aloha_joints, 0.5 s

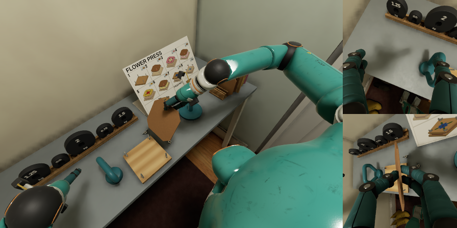R joints 78 54 -58 125 -119 65 1, 460 -7 1021, 46 50 -74, 11 -86 -50, 0, tips 0 -9 145, 12 7 146, -12 7 146. L joints 7 86 10 136 -122 88 -17, 391 429 1001, 51 27 -82, 46 -89 -1, 126, tips 0 75 145, 12 -74 147, -12 -74 147. Torso joints 478. Base. Camera 99 184 1483, 55 -30 -78, -56 -83 -7
[0.114, 1.503, 0.167, 2.372, -2.131, 1.533, -0.294, 1.00, 0.000, 0.075, 0.145, 0.012, -0.074, 0.147, -0.012, -0.074, 0.147, 1.358, 0.937, -1.006, 2.174, -2.086, 1.141, 0.012, 0.00, 0.000, -0.009, 0.145, 0.012, 0.007, 0.146, -0.012, 0.007, 0.146, 0.478, 0.000, 0.000, 0.000]

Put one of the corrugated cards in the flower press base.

[0.113, 1.503, 0.168, 2.371, -2.131, 1.532, -0.295, 1.00, 0.000, 0.075, 0.145, 0.012, -0.074, 0.147, -0.012, -0.074, 0.147, 1.267, 0.621, -1.073, 2.073, -2.383, 1.087, 0.202, 0.00, 0.000, 0.010, 0.134, 0.012, -0.008, 0.139, -0.012, -0.008, 0.139, 0.478, 0.000, 0.000, 0.000]
